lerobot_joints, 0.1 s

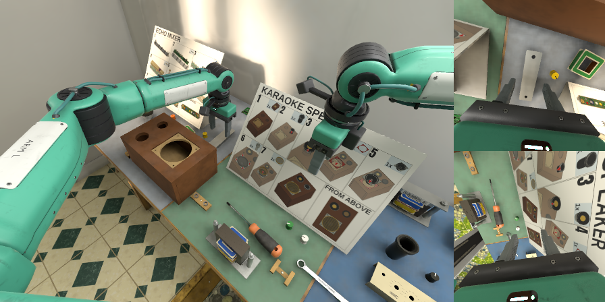R joints 114 46 -107 123 -76 82 23, 466 -178 224, 0 0 -100, 78 -63 0, 50. L joints 83 13 -94 58 87 -82 11, 739 78 57, 0 0 -100, 56 83 0, 59. Torso joints 587. Base. Camera 136 5 597, 68 5 -73, 8 -100 0
{"right_j1.pos": 113.9, "right_j2.pos": 45.8, "right_j3.pos": -106.5, "right_j4.pos": 123.0, "right_j5.pos": -75.7, "right_j6.pos": 82.3, "right_j7.pos": 22.8, "right_grip.pos": 45, "left_j1.pos": 83.4, "left_j2.pos": 13.4, "left_j3.pos": -93.8, "left_j4.pos": 57.9, "left_j5.pos": 87.3, "left_j6.pos": -82.0, "left_j7.pos": 11.1, "left_grip.pos": 54, "t1.pos": 587.2, "forward.pos": 0.0, "left.pos": 0.0, "turn_left.pos": 0.0}

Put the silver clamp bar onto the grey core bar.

{"right_j1.pos": 114.0, "right_j2.pos": 45.7, "right_j3.pos": -106.6, "right_j4.pos": 123.1, "right_j5.pos": -75.8, "right_j6.pos": 82.3, "right_j7.pos": 23.1, "right_grip.pos": 45, "left_j1.pos": 82.9, "left_j2.pos": 13.4, "left_j3.pos": -94.2, "left_j4.pos": 57.8, "left_j5.pos": 87.0, "left_j6.pos": -81.3, "left_j7.pos": 11.1, "left_grip.pos": 54, "t1.pos": 587.2, "forward.pos": 0.0, "left.pos": 0.0, "turn_left.pos": 0.0}
